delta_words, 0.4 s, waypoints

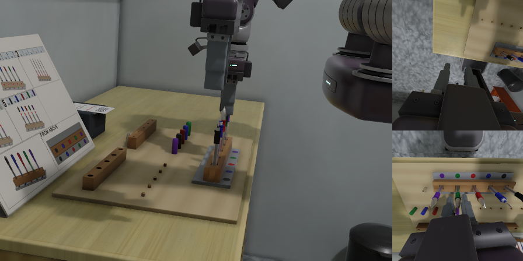R 92 233 1122, 0 100 0, 3 0 -100, 19. L 41 113 755, 0 100 0, 17 0 99, 34. Base. Camera 369, 2 25 97, 100 -9 0

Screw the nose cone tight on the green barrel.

R cw 41 close 19 L right 0 tipaway 0 B500500500
